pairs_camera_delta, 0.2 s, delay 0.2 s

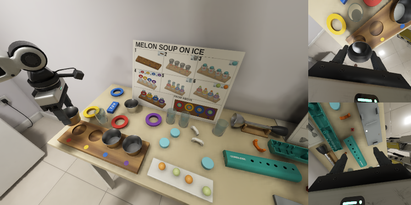R 401 139 263, 0 74 67, -43 60 -67, 79. L -308 40 441, 0 74 67, 33 63 -70, 67. Base. Head 10 42. Camera 441, 0 -74 -67

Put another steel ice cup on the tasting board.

L: position x=+0 y=+30 z=+29 grip=-8 | base forward=+0 left=+0 turn_left=+0.0
